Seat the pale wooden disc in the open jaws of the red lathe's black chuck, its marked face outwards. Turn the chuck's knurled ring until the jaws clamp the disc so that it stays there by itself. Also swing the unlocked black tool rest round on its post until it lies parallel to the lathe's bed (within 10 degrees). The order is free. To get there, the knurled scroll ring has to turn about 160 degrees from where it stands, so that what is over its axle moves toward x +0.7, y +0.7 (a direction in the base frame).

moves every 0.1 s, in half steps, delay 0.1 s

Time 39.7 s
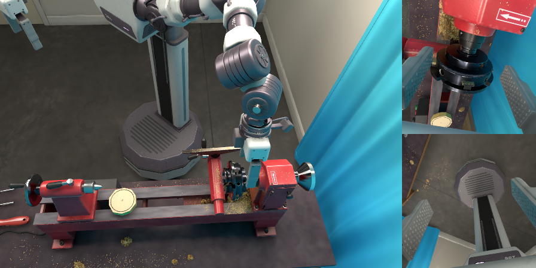C556 R375640429500600500425500566104e361571489 L533660335503598480502479402090e524587414

L420498499483544471500
L411508496481546469500
L407510496479548470500
L405510498479548468500
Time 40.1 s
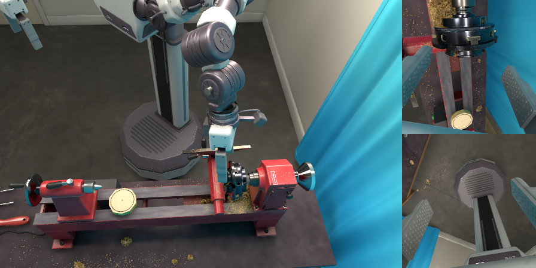C556 R375640429500600500425500566104e361571489 L517660334515593465468471410092e524583418

L403514498479548468500
L405518498481548469500
L405526498483546471500
L405534496484544473500
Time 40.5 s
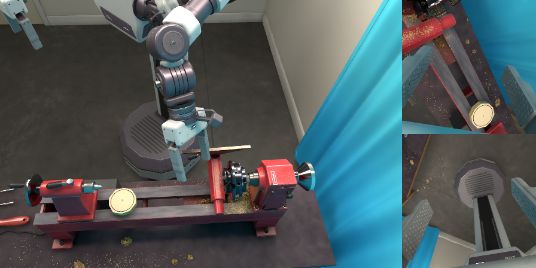C556 R375640429500600500425500566104e361571489 L497663333520582447433472431092e516579415

L405544498484540475500e449518446
L407550498484538475500e443526439
L407554498484538475500e432532436
L405554498484538475500e424540434
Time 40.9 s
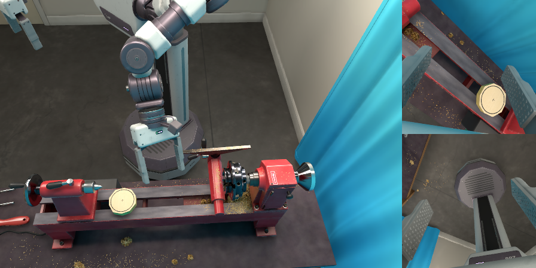C556 R375640429500600500425500566104e361571489 L477673332517572433412480457092e503583403

L406554500484538477500e428554434
L404556500484538475500e428568432
L406556500484538475500e428578436
L422546503486532481500e436562453
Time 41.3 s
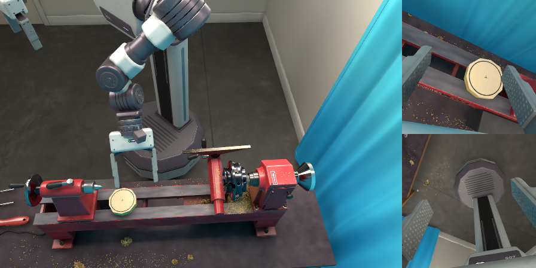C556 R375640429500600500425500566104e361571489 L457685331509561421401494484092e487596390

L458524504e464532477
hold
L502496504500500500500
L502496504
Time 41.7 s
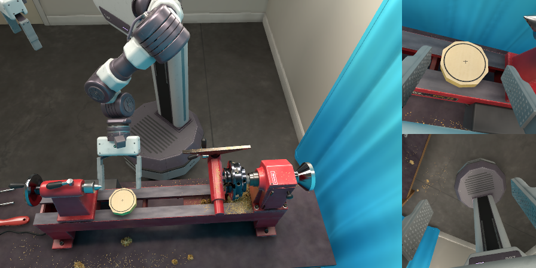C556 R375640429500600500424500566104e361571489 L449690331504557418400500495092e483599387

L500502500
L501524486
L503550468
L505556465
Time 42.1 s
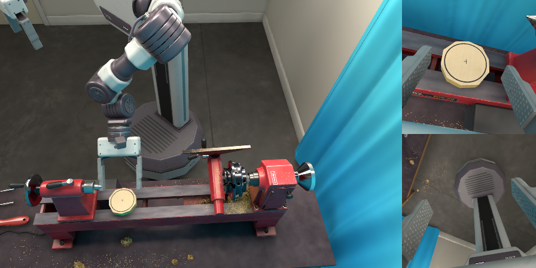C556 R375640429500600500425500566104e361571489 L450694329504557418400500495092e483604385

L504540474
L501520490
hold
hold
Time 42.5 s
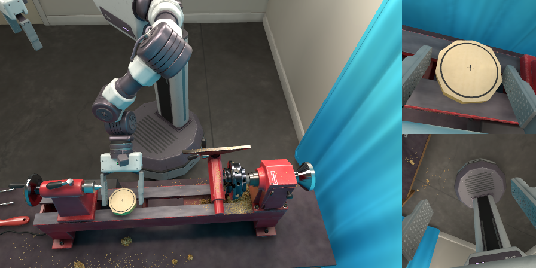C556 R375640429500600500424500566104e361571489 L450701324505557418400500494092e483608383

L498496504500500500468
hold
hold
L500498502
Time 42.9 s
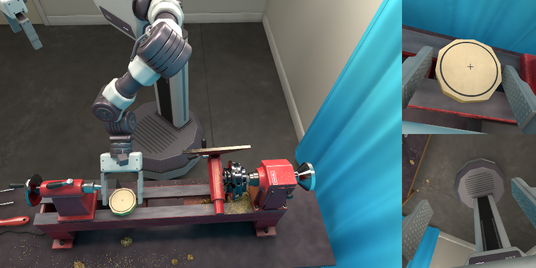C556 R375640429500600500425500566104e361571489 L450701324505557418400500495081e483608383

hold
hold
hold
hold
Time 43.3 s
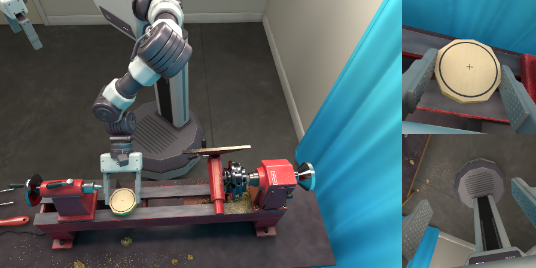C556 R375640429500600500425500566104e361571489 L450701324505558418400500495075e483608383

hold
hold
L498498502
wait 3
L506472503
L516446505
L525436508502502496500
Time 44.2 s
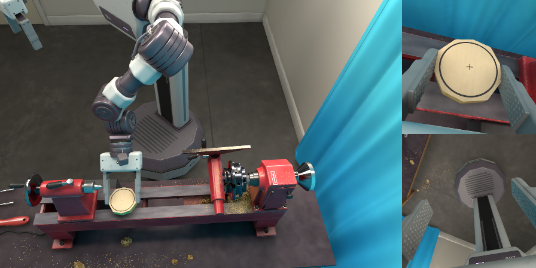C556 R375640429500600500425500566104e361571489 L452695324504558418400500495075e487605385

L529444508505506490500
L531458507508510481500
L535466505512512473500
L535472505515514469500
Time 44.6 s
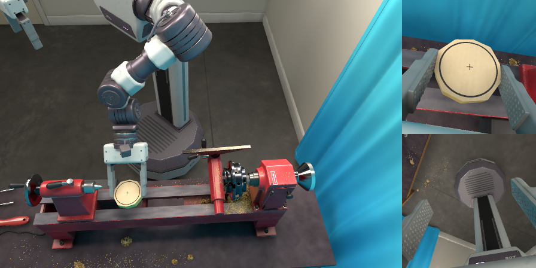C556 R375640429500600500425500566104e361571489 L459687325507562422401515503075e496599390

L537472507515514469500
L539472509515514469500
L539472509515514469500
L539474507515514469500
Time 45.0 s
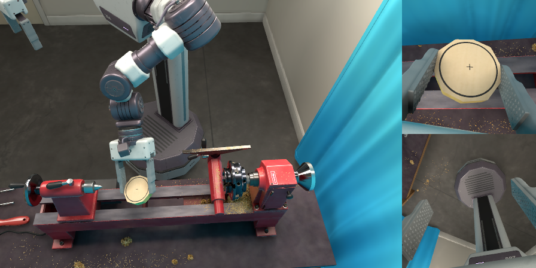C556 R375640429500600500425500566104e361571489 L467682326514569429408536516075e500594394

L537472507515514469500
L539472507515514469500
L539472507515514467500
L539472507515514467500
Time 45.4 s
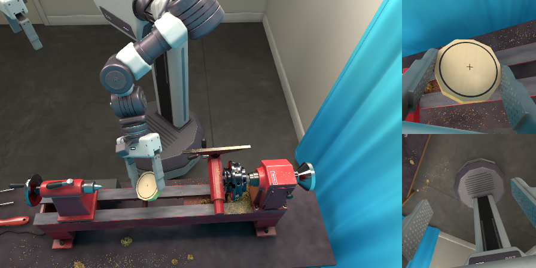C556 R375640429500600500425500566104e361571489 L474677327522572434419551529075e500589397

L539472507515514469500
L541476509515514469500
L543482508515514469500
L543488506515514469500
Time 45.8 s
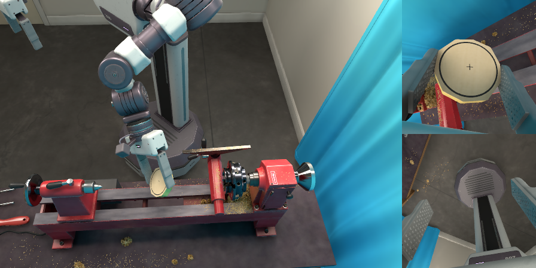C556 R375640429500600500425500566104e361571489 L482673327532573440436564543075e499586399

L545492506515514467500
L545494506515514467500e490502495
L545498506515514469500e492506495
L547500506517514468500
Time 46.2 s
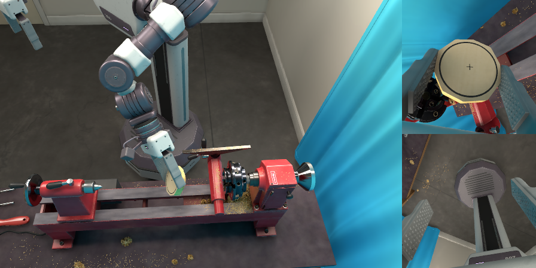C556 R375640429500600500425500566104e361571489 L491672328543571444457570556075e497585399

L549500508517516468500
L547498508515516469500
L547498508515514469500
L547498506515514469500
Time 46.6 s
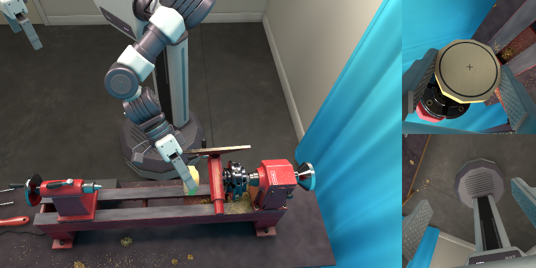C556 R375640429500600500425500566104e361571489 L502673329553567447480570569075e495585399

L545500504515514469500
L545500504512514471500
L543502506510512475500
L541506507506510481500
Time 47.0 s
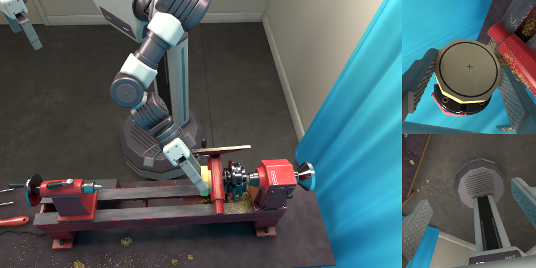C556 R375640429500600500425500566104e361571489 L511673329561560448501565576075e494586397

L537508505503510486500
L522504504
hold
L500496504
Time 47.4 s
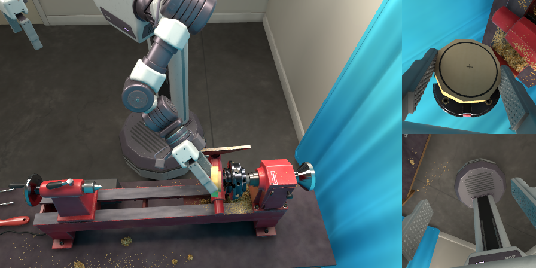C556 R375640429500600500425500566104e361571489 L516675329562557446509564577075e496588397

hold
hold
L504496506
L508496505
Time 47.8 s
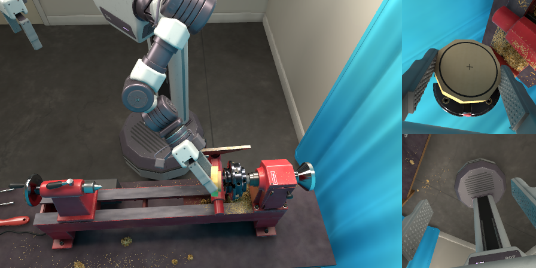C556 R375640429500600500425500566104e361571489 L516675329562557446509563577075e497588397

L511496507
L509498507
L504504506
L503508506
